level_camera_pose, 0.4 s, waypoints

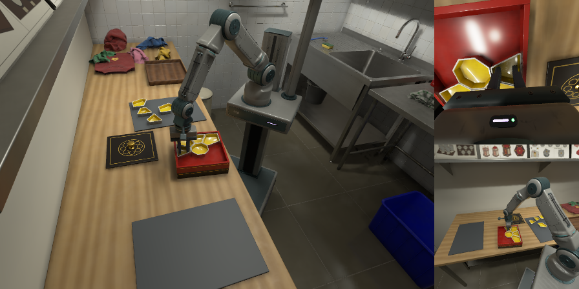R -104 737 825, -1 100 1, -98 0 -20, 24. Base. Camera 802, 4 64 76, 100 -6 0
R474684456499600501402500480024 B500500500

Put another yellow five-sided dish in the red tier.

R471676464499600501400499498024
